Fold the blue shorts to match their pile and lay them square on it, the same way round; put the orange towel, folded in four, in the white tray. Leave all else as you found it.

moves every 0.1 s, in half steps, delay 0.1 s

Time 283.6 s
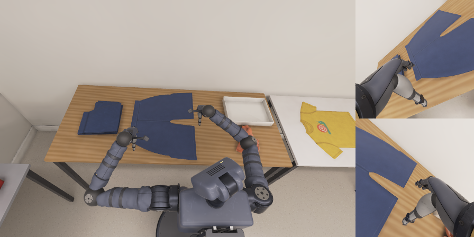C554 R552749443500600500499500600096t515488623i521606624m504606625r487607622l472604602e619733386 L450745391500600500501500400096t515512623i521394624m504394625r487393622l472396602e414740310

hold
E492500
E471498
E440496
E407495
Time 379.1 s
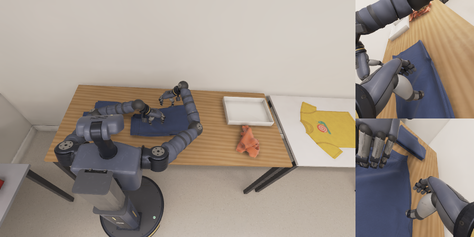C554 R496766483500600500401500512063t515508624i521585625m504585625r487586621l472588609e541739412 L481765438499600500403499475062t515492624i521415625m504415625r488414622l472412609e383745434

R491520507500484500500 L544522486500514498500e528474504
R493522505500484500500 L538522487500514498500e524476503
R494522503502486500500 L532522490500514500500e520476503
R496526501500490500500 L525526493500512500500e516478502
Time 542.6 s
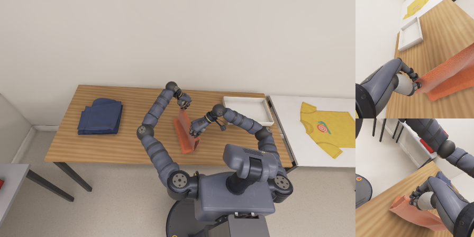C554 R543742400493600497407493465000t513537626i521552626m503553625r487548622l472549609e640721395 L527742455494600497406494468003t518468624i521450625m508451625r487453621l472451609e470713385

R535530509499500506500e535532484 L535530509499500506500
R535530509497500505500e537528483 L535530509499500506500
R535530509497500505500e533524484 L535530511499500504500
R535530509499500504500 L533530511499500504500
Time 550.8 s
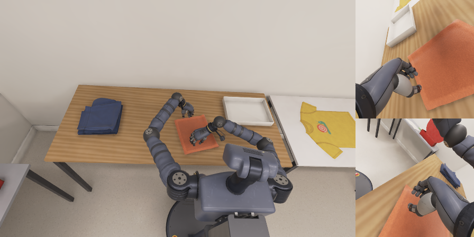C554 R548769402492600496405491471028t515526624i521568625m504568625r488569622l473571609e648740387 L532769458491600498405491471028t515474625i521432625m504432625r488431622l473429609e477724387

R452510486503500493500 L452510488503500493500
R454512488503500495500 L457510489503500493500
R459512489503500495500e461492509 L461512488501500496500
R463512490503500495500 L462512488501500496500
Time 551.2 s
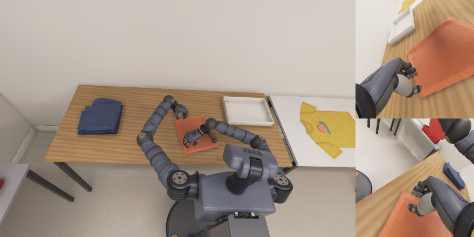C554 R538772399497600498405496470028t515526624i521568625m504568625r488569622l473571609e638739390 L522771456496600499404496471028t515474625i521432625m504432625r488431622l473429609e468726381

R465512489501502496500 L465512489501500496500
R467512491501500496500 L467512491501500496500
R480506494 L480508494
hold
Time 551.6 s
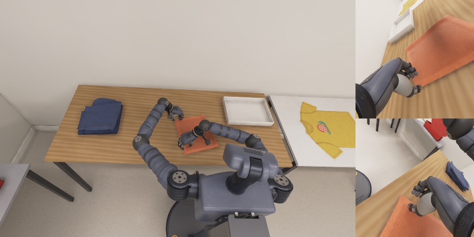C554 R530774397500600499404500470028t515526624i521568625m504568625r488569622l473571609e630738391 L514774453499600500404499471028t515474625i521432625m504432625r488431622l473429609e463728377

hold
R502500500
hold
hold
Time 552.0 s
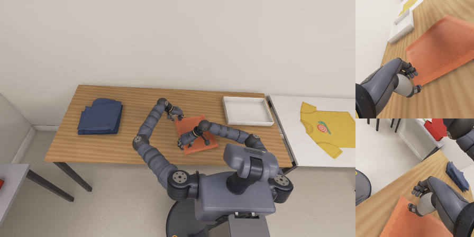C554 R530774397500600500404500470028t515526624i521568625m504568625r488569622l473571609e629738391 L515774453499600500404499471028t515474625i521432625m504432625r488431622l473429609e463728376

R500504500 L500504500500500498500t500501500i500499500m500499500l500499500
R500510500 L502510502502500498500
R500516500502500498500 L500514502502500498500
R500518500 L500516500501500496500
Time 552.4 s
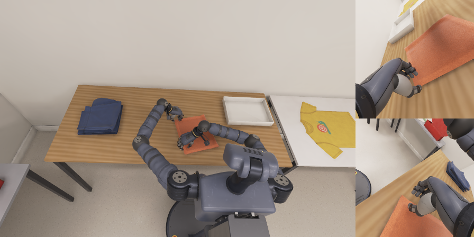C554 R530775397500600500404500470028t515526624i521568625m504568625r488569622l473571609e629738391 L515775454500600500404500471029t515475625i521431625m504431625r488431622l473429609e463729376

R500518500 L500518500501500496500
R500520500500502498500 L500518500501500496500
R500522500501502496500 L500518502501500496500
R500520498 L500520502501500496500
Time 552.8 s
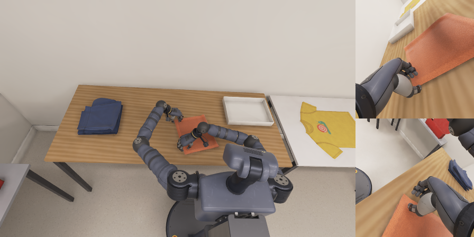C554 R530780397502600500404502471028t515526624i521568625m504568625r488569622l473571609e628740390 L515779454504600501404504471029t514475625i521431625m504431625r488431622l473428609e463731376

R500518498502500498500 L500518500501500496500
R500518500 L500516500501500496500
R500516500500498498500 L498512500
R500512498 L500510502502500498500
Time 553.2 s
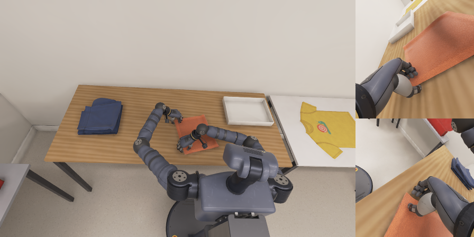C554 R530784397504600501404504471028t515525624i521568625m504568625r488569622l473571609e627741390 L515783454507600502405507471029t514475625i521431625m504431625r488431622l473428609e463734375

R500508498 L500506500
L500504500
hold
hold
R502506500500500500500
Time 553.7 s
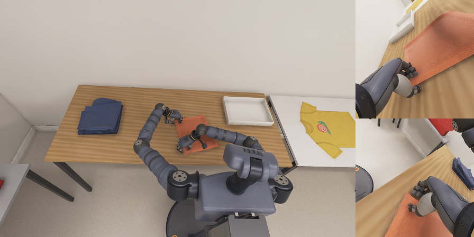C554 R530785397505600501405505470028t515525624i521568625m504568625r488569622l473571609e627741390 L515784454508600502405508471029t514475625i521431625m504431625r488431622l473428609e464735375

hold
Rt500504500i500496500m500495500r500495500l500495500 Lt501494500i500505500m500504501r500506500l500505500
R504506501 L502500502m500504500
R507504503t500504500i500496500r500495500l500495500 L505500503t500494500i500505500m500505500r500506500l500505500
Rt500504500i500496500m500495500r500495500l500495500 L507502503t500495500i500506500m500506500r500506499l500505500
R505506503t500503500i500496500r500495500l500495500 Lt500495500i500506500r500506500l500505500
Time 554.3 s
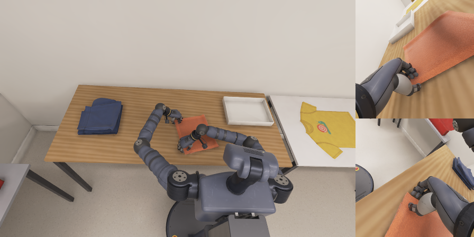C554 R531785397505600501405505470022t515527624i521565625m504564625r488564622l473566609e627741390 L515784454508600502405508471021t515470625i521434626m504434625r488436622l473433609e464735375

R507506503t500503500i500496500m500495500r500495500l500495500 L504502501t500495500i500506500m500505500r500506500l500505500
R507506503t500504500i500495500m500495500r500495500l500495500 L507502503t500495500i500506500m500506500r500505500l500505500
R507506503i500495500m500495500r500495500l500495500 L507502503t500494500i500507500m500505500r500506500l500505500
R507506503t500504501i500494500m500495500r500495500l500495500 L505502503t500494500i500507500m500505500r500506500l500505500
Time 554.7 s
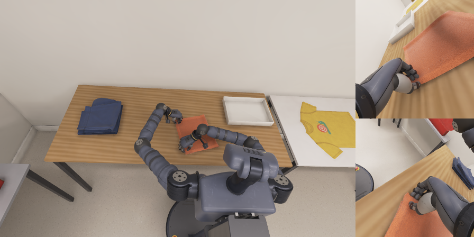C554 R532785397505600501405505470014t515531624i521561625m504559625r488558622l472560609e628741390 L516784455508600502405508471009t515465625i521441626m504440625r487443622l472439609e465735375

R507506503i500494500m500494500r500495500l500494500 L505502503t500493499i500508499m500506499r500506500l500505500
R507506503t500504500i500493499m500494499r500495500l500494500 Lt500492499i500509498m500506500r500506500l500505500
Rt500506500i500492499m500493499r500495500l500494500 L502504502t499492499m500506500l500505500
Ri500493498m500493499r500495500 Lm500506500l500505500
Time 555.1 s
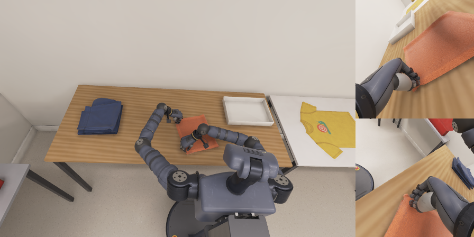C554 R533785398505600501405505470003t515536625i521555626m504553626r488552622l472552610e629741390 L518784455508600502405508471000t515459625i521449626m504447626r487451622l472446609e465735376

Rt500503499m500496499 Lt501490496i499505498m500503498
Rt501518494i499489496m501493497 Lt503473490i498515494m501508496
Rt504532485i498483493m501490494 Lt505460480i497522489m501511494
Rt505542477i497478489m501487492 Lt507459478i497524488m501511494
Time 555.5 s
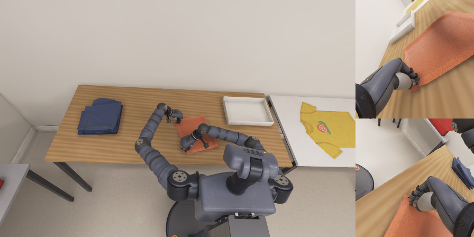C554 R533785398505600501405505470000t515537625i522550625m504551627r488547622l472549609e629741390 L518784455508600502405508471000t513456625i521450626m504451625r487453622l472451609e465735376

Rt505537479 Lm502511494
hold
Rm499489494 Lm501512494
Rt506532481
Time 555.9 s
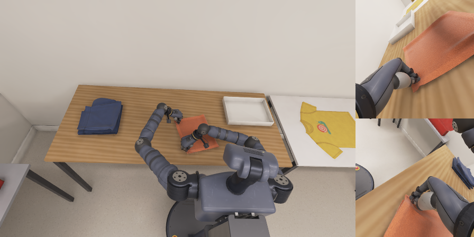C554 R533785398505600501405505470000t514545623i521549625m507548625r488547622l472549609e629742389 L518784455508600502405508471000t513450623i522451625m503451625r487453622l472451609e465735376

R502502500 L500500502
R502496500 L500494502
R504488501 L502488502
R504480501 L504482501
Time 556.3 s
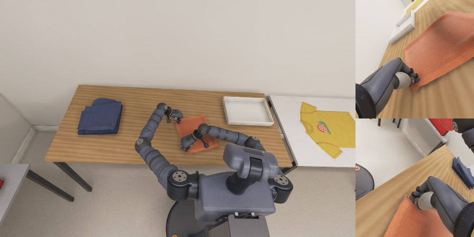C554 R533785398505600501405505470000t512547622i521548625m502547625r488547622l472549609e630741390 L518784455508600502405508471000t513450623i522451625m502452625r487453622l472451609e465735376

R504476501 L504478501e495482503
R504476501 L504476501e494482501
R504476501 L502478500
R502480502 L502482500
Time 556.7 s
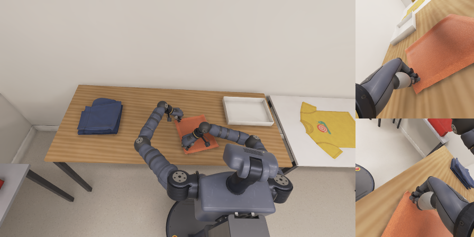C554 R534780398505600501405505470000t512547622i521548625m502548625r488547622l472549609e630740390 L519780456508600502405508471000t513450623i522451625m502452626r487453622l472451609e464732377

R502486502t505519491i498488494m502496497r500504500l500504500 L502488502t502507501i499498500m502498500r500496500l500496500
R502492500t505516493i498490495m502497497 L502494502
Rt504511494i500492496m502498498
Rt503505497i502495498m501499499 Lt502493496i499507497m500502498
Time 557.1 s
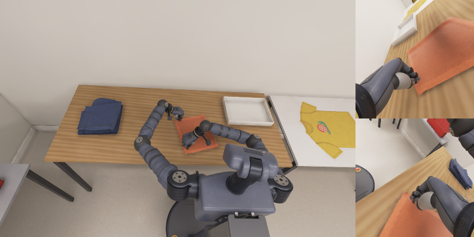C554 R535777398505600501405505470000t512547622i520551625m503549625r488549622l472551609e631738391 L519777456508600502405508471000t513453624i522448626m504450626r487451622l472448609e464731377

Rt502501499i501496499m500499500 Lt502487494i499510497m500503498
Rt501497500i499500500m500501500 Lt502492496i500506498m500502499
Rt500497500i499499500 Lt501502500i500502499m500499500
Ri500499500 Lt501504501i501500500m499499501
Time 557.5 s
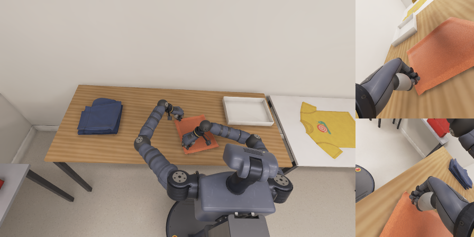C554 R535777398505600501405505470000t513545622i522551626m503550625r488551622l472553609e631738391 L519777456508600502405508471000t513452622i522449626m503450625r487449622l472447609e464731377

Lt500503500
Lt500501500
Rm500499500
Rt501501500 Lt501499499
hold
Rm500499500
Rr500501500l500501500 Lr500499500
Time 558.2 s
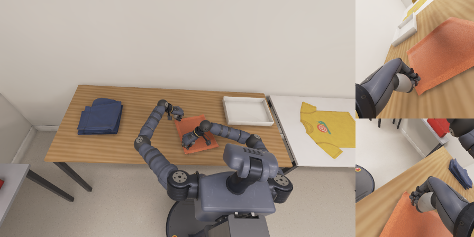C554 R535777398505600501405505470000t513542622i522550626m503550625r488551622l472553609e631738391 L519777456508600502405508471000t513456622i523451625m502449626r487449622l472447609e464731377

R500502500t501493502i500507502m500507501r499508501l499507501 Lt501507502i501492502m500493501r500492500l499493501
R500504500t501482502i501517502m500519502r500514501l499518501 L502502500t500520502i502481502m500485501r500486500l499483501
R502504502t501476502i500522501m500524500r500523500l500521500 L502504500t501527501i501474501m500480500r500477500l500478500
R502504502t500481500i499520498 L502506500i500479500m501486499r500485500
R502506502502500498500i499512498m501509499r500511499l501509499 L502506500i499488499m501488499r500490499l501491499
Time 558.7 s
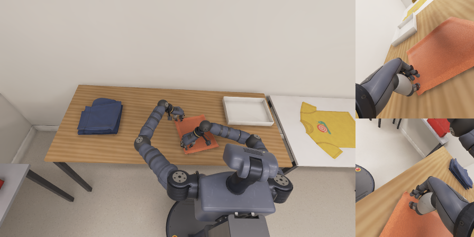C554 R535777399505600501405505470024t514527624i523564629m503567627r487565623l471569611e631738391 L519777456508600502405508471023t513473624i524435628m502435627r487435622l471431611e465731377

R502506500t501497500i499506498r500505499l501505499 L502506500502500498500t501504500i498496499r500495499l501496499
R502506500e502494502 L502506500r500496500
R502506502r500501500 L502506498t501500501
R503506503 L504506499i499500499l500499500
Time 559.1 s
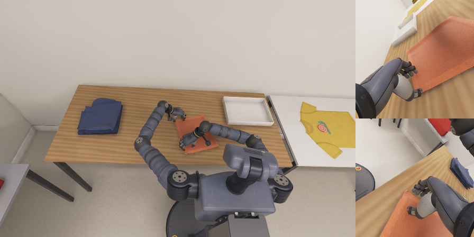C554 R535779399506600501405506470044t515517624i521576626m504576626r487577622l472578609e631738391 L520779456509600503405509471046t514484624i522423626m503424626r487424621l472422609e465732377

R502506502 L502506500t501498500i499501499m501500499
R502506500 L502506500t501499500
R502504500 L502504500
R502504502 L502504500
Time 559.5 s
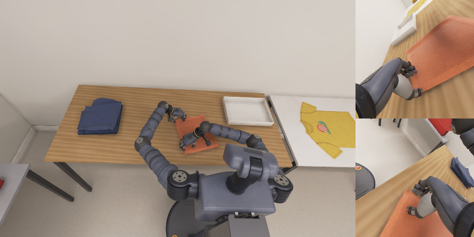C554 R536780399506600501405506470044t515517624i521576626m504576626r487577622l472579609e631738391 L520780456509600503405509471044t515483624i521424625m504424625r487423622l472421609e465733377

R502504502500500498500 L502504500500500498500
R502504500 L502504500
R500504500 L502504500
hold
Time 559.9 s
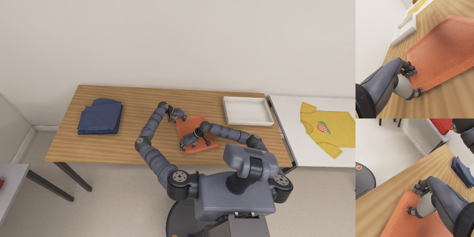C554 R536781399507600501405507470044t515517624i521576626m504576626r487577622l472579609e631738391 L520781456510600503405510471044t515483624i521424625m504423625r487423622l472421609e465733377

hold
L500500500
R500502500 L500504500
R502506500 L502506500
R502510500 L502508500
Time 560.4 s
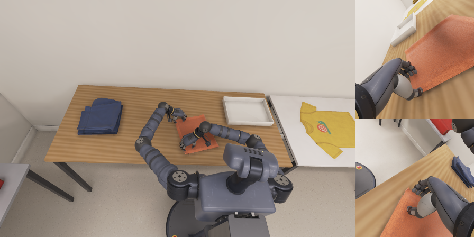C554 R536781399507600501405507470044t515517624i521576626m504576626r487577622l472579609e631739391 L521781456510599503405510471044t515483624i521424625m504423625r487423622l472421609e465734377

R502512500 L502510500
R502512500 L500512500
R502510500 L500510502
R500508500 L500508502
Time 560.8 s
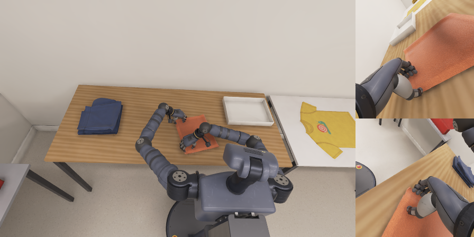C554 R536784399507600501405507470044t515517624i521576626m504576626r487577622l472579609e632740390 L521784456510599503405510471044t515483624i521424625m504423625r487423622l472421609e466735377

R500508500m500501499 L500508500
R502508502 L500508500t499500500
hold
hold
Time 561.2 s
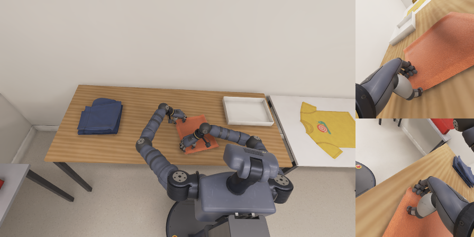C554 R536785399506600501405506470044t515517624i521576625m504576625r487577622l472579609e632740390 L521784456510599503405510471044t515483624i521424625m504423625r487423622l472421609e466735377

R502506502500500502500t500499500 L502508502498500502500
R502506502499500504500i499500500m500501501 L502508502499500506500
R502506502499500504500 L502506502497500507500t499500501
R502506502499500504500 L502506502497500505500m500500501
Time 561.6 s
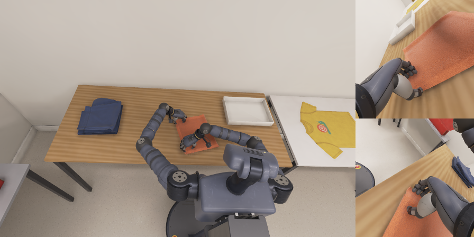C554 R536785399504600501405504470044t515518624i521576625m504576625r487577622l472579609e633741389 L521784456507600503405508471044t515483624i521424625m504423625r487423622l472421609e467735377

hold
Rm499501501 L500506500500500502500
Rt500499501 Lt499499500i500499500m499500500
hold
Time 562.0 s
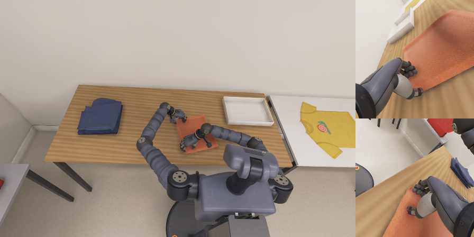C554 R537785399502600501405502470044t515518624i520576625m504576625r487577622l472579609e634742389 L521784456505600502405505471044t515483625i521424625m504424625r487423622l472421609e467734378

Rt500503500i501496500m500496500r500495500l500495500 Lt499494499i500503500m500504500r500505500l500504500
R503506503t500505500i501495500m501494500 L500506502t500494499i500504500m500505500l500505500
Ri500495500r500495500l500495500 L502506502i500504500m500505500r500505500l500505500
R504506501t500505500i500495500m500494500r500494500l500495500 Lt500496500i500504500m500505500r500505500l500505500
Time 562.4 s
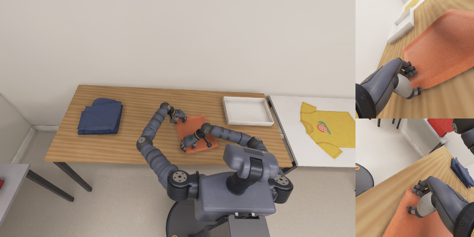C554 R537785399502600501405503470040t515519625i521573625m504573626r487573622l472575609e634742389 L522784456504600502405505471038t514479624i521426625m504426625r487427622l472424609e467734378

R502506502t500505500i500495500m500494500l500495500 L500506500i500504500m500505500r500505500l500505500
R502506502498500500500t500505500i500495500m500494500r500494500l500495500 L500506500t500497500i500504500m500505500r500506500l500505500
R502506502t500506500i500495500m500494500r500494500l500495500 L502506502t500496500i500504500m500505500r500506500l500505500
Rt500507500i500495500m500494500r500494500l500495500 Lt500496500i500504500m500505500r500506500l500505500
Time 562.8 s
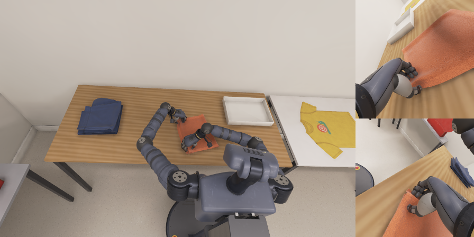C554 R537785400502600501404503470030t515522625i521567626m504566626r487567622l472569609e634742389 L522784456505600502405505471030t515476624i521431625m504431625r487433622l472430609e467734378

R502506502t500507500i500494500m500494500r500494500l500495500 Lt500496500i500504500m500505500r500506500l500505500
Rt500508500i500494500m500494500r500494500l500495500 L498506500t500496500i500504500m500506500r500506500l501505500
Rt500503499i500494500m500494500r500494500l500495500 L500506500t500496500i500505500m500506500r500506500l501505500
R502508502i500493500m500494500r500494500l500495500 L500506502t500495500i500505500m500506500r500506500l500505500
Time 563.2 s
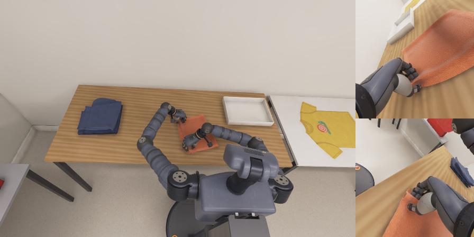C554 R538784400502600501404503471019t515525626i521561626m504559626r487558622l472562609e635742389 L523784456505600502405505471020t515471624i521436625m504437626r487441622l472438609e468734378

Ri500493499m500493499r500494500l500495500 Lt500495500i500505500m500506499r500506500l500505500
Ri500492499m500493499r500494500l501495500 L498508500t500494500i500505500m500506499r500506500l500505500
R504506501i500492499m500493499r500494499l501495500 L500508500t500493500i500506500m500506500r500506499l500505500
Ri500494499m500494499r500495499l500495500 L500508502t500492499i500506499m500506499r500506499l500505500
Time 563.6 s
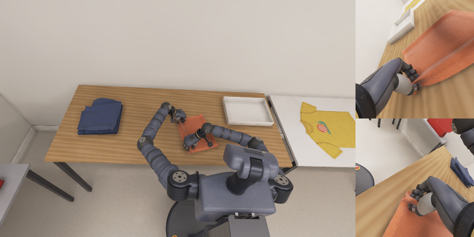C554 R538784400502600501405502470013t515525625i521554626m504552626r487551622l472555609e635742389 L523784456505600502405505471013t515469625i521440626m504442626r487448622l472444609e468734378

R504506501t500504500i500495499m500497500l500494500 Lt500497499i500508499m500507499l500505500
R505508503t502520495i499491496m501495497 L500508502498502500500i500508499m500502499l500505500
Rt504534488i498484493m501492495
Rt505544480i497479489m501488493 Lt501479494i499509496m501506497r500499500l501500500
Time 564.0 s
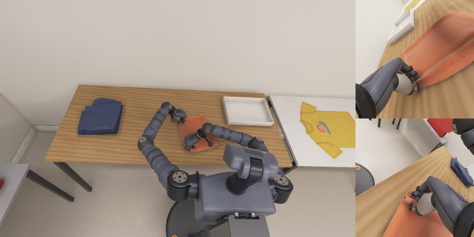C554 R539784400502600501405502470007t515527625i521549625m504549625r487549622l472549609e635742389 L524784456505600502404505471011t515470626i521445627m504445626r487453621l472450609e469734379

Rt505540481 Lt503465487i499515493m501509496
Rt505539482i498479490 Lt505456478i498521489m501512494l500499500
R500506500m499488494 L498508500
Rt505539481i497479489 L498508500m501513494
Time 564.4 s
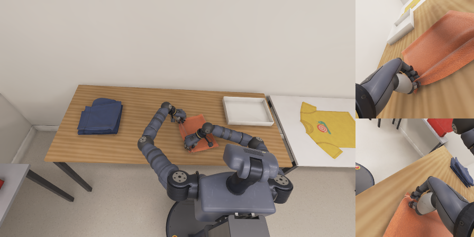C554 R539785400502600501405502470003t515531624i521548625m506549625r487548622l472549609e635742389 L524784456505600502404505471004t517464625i522446626m504445626r487452621l473450609e469734379

Rt505540481i497478489m499487494
Lt503461479l500501500
R502502500t505541481 L500504500r500501500
R502496500 L500498500
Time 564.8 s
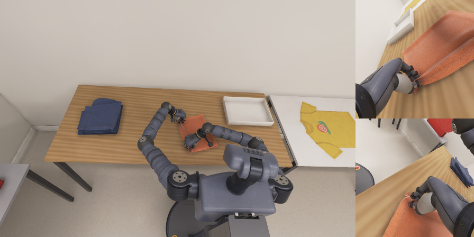C554 R539784400502600501405502470002t515531624i521548625m504548626r487548622l472549609e635742389 L523784456505600502404505471004t517464624i523445626m505445626r487452621l472450609e469734379

R502490500t505541480 L500490500
R502484500t505541480 L500484500
R502480500 L500480500t503461479
R500478500 L500478500
